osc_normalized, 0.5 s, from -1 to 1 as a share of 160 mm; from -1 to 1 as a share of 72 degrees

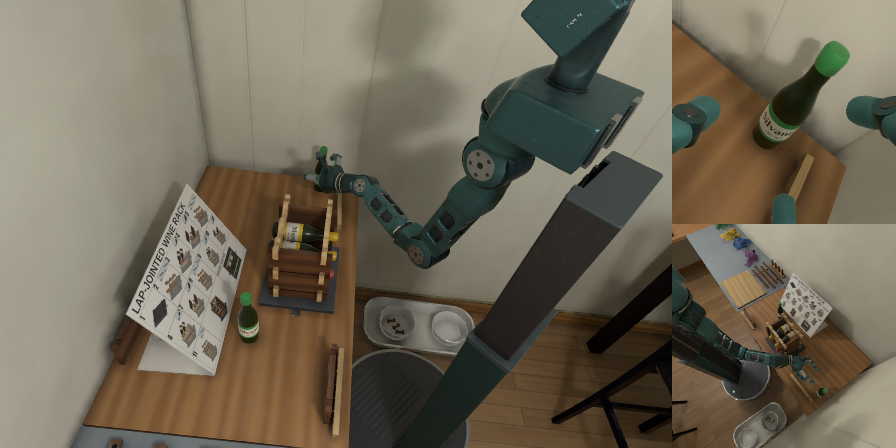R 623 -83 161, 76 -44 -47, -51 -86 -2, 95, tips 0 -56 153, 48 28 153, -48 28 153. Base. Camera -146 708 1026, 46 -53 -71, -68 -72 10

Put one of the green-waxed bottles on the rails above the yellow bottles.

[0.150, -0.259, -0.223, -0.043, -0.044, -0.021, -0.30, 0.000, 0.000, 0.000, 0.000, 0.000, 0.000, 0.000, 0.000, 0.000, 0.000, 0.000, 0.000]
